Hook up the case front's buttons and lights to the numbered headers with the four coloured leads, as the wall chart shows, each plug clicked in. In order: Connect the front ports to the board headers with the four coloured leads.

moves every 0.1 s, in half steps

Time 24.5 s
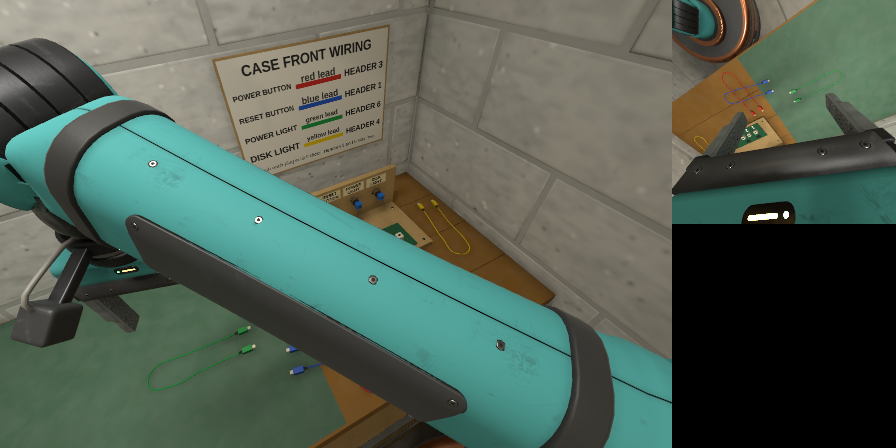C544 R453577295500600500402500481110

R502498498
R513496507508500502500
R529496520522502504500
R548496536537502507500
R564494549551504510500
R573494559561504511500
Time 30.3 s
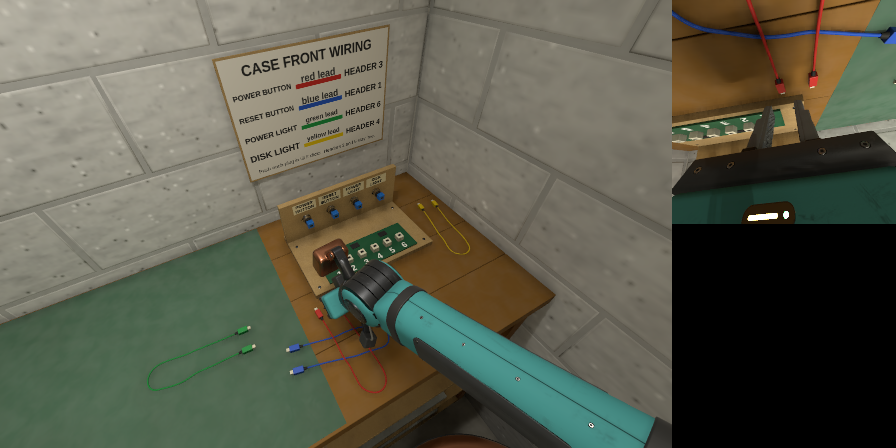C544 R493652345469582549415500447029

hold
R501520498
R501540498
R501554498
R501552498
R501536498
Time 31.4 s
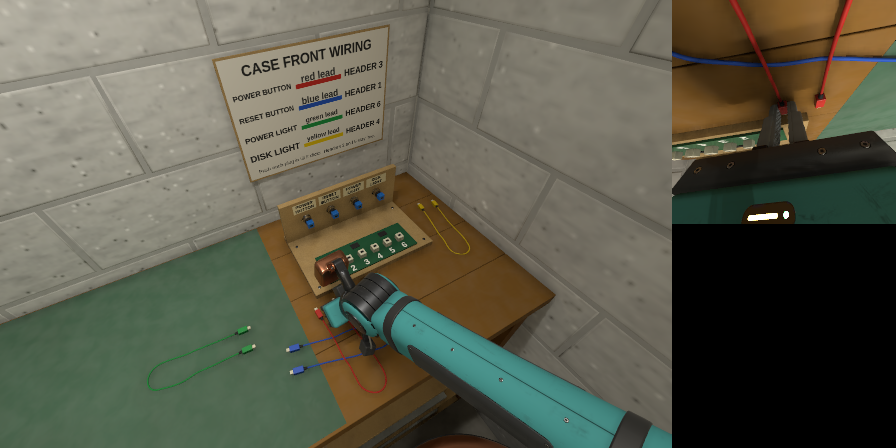C544 R493661345470582549415500447011

hold
hold
hold
R502462501500502500500
R500426504
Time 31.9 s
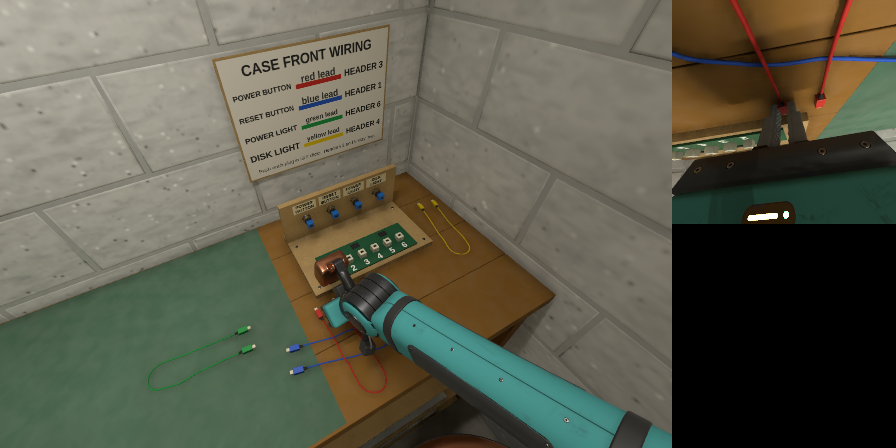C544 R493660345470582549415500447011

R498388515502504501500
R497370528502504501500
R491374553502506501500
R487386579
R480414604502506501500
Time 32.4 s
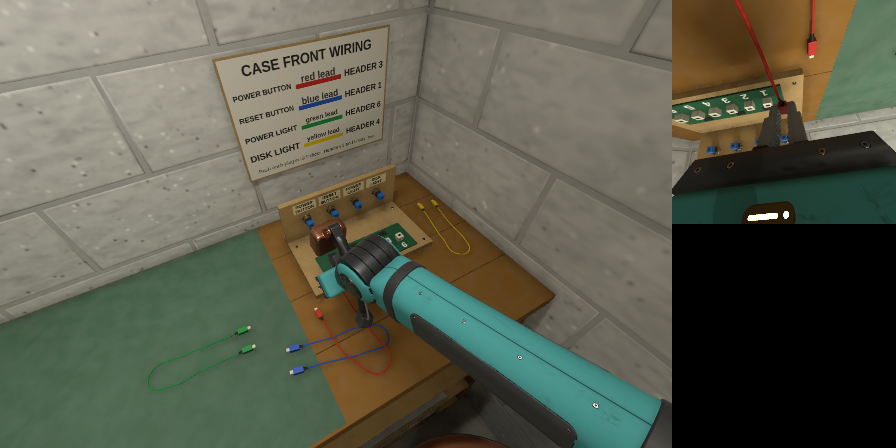C544 R492639352471582550414500449011

R475442622502506501500
R467480629503506499500
R463508631503506499500
R458532616503506502500
R459544600
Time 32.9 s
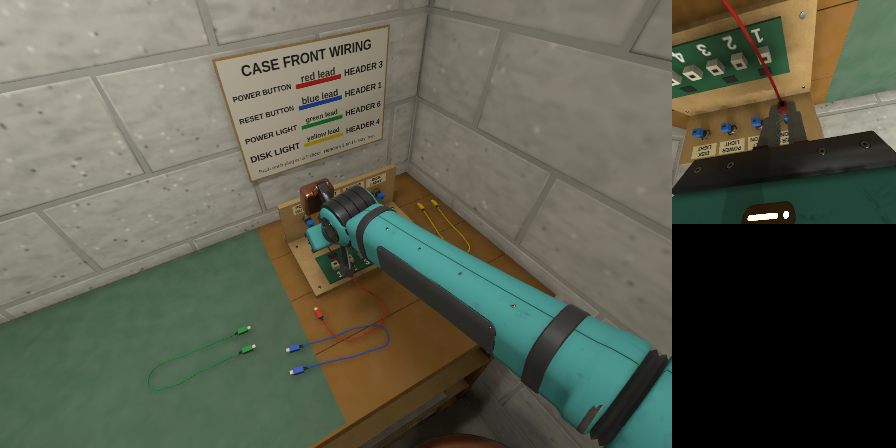C544 R485635375473581551412500453011

R464542579504504502500
R470530561
R481516540
hold
hold
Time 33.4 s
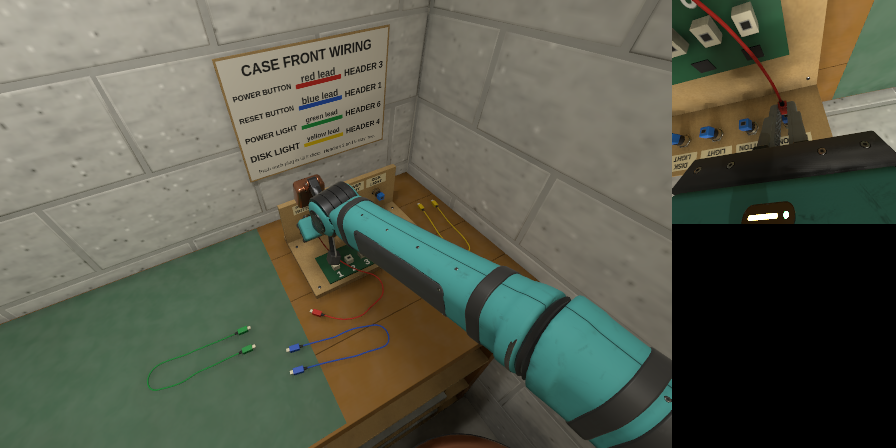C544 R480641387473581553411500454011

hold
hold
R501498498
hold
R501498498
R499498502498500499500
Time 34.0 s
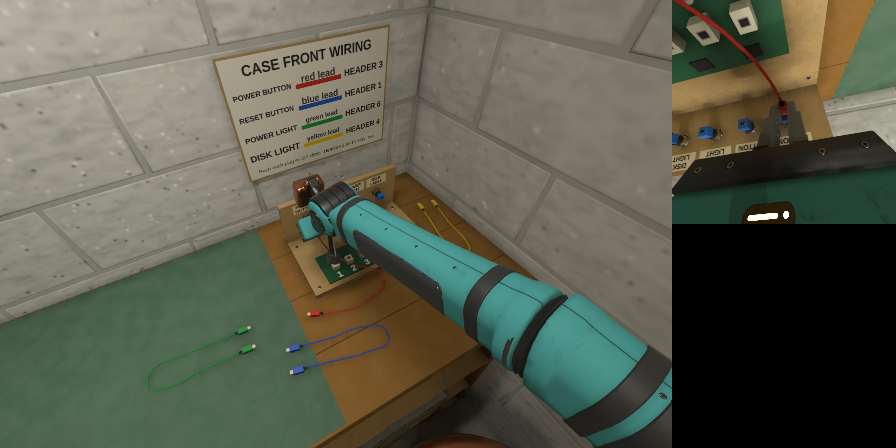C544 R480641387473580553411500454011

R496498507
R494498511
R495498513
R496496512
R495496513
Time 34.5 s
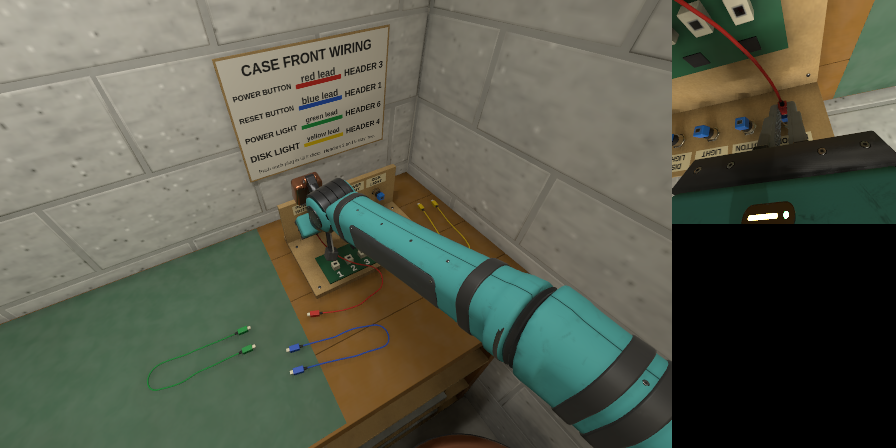C544 R479641389473581552411500454011

R493498514
R492498516
hold
hold
hold
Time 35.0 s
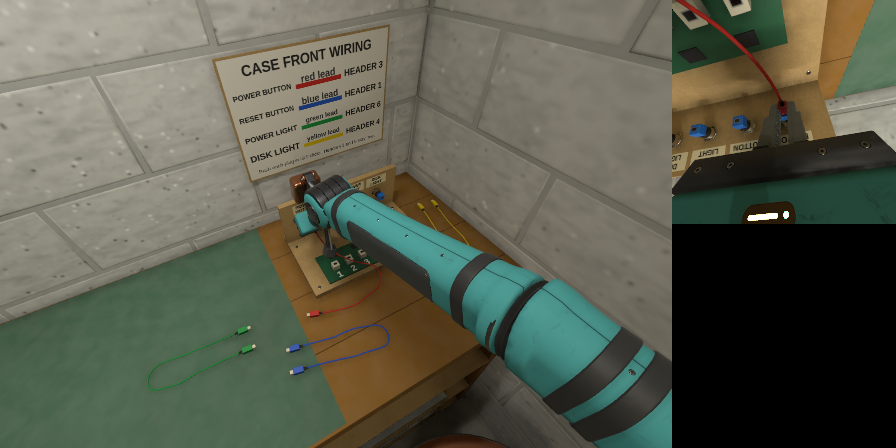C544 R478641391474582551411500454011

hold
R499498502
R502498496
hold
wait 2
R502498496500500500517
